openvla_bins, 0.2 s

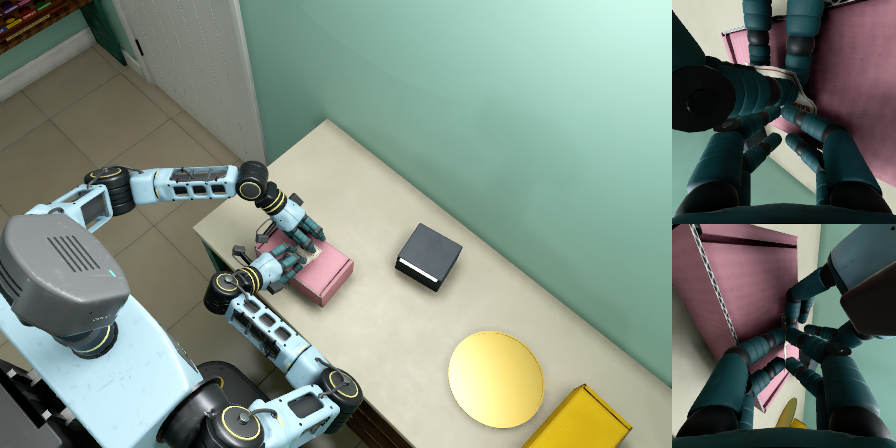R -94 80 1281, 61 -27 74, 39 -72 -58, 0, tips 18 -5 131, 19 8 131, -19 7 130, -19 -6 131. L -53 42 1311, 58 61 53, -54 -21 82, 0, tips 19 4 129, 19 -11 131, -19 -10 131, -19 9 131. Base. Camera 1270, 1 -46 -89

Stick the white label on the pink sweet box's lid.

128 128 128 128 128 128 0 128 125 129 128 132 130 128 132 129 128 126 128 128 128 128 128 128 128 31 128 130 129 128 128 128 128 128 128 128 128 128 128 128 128
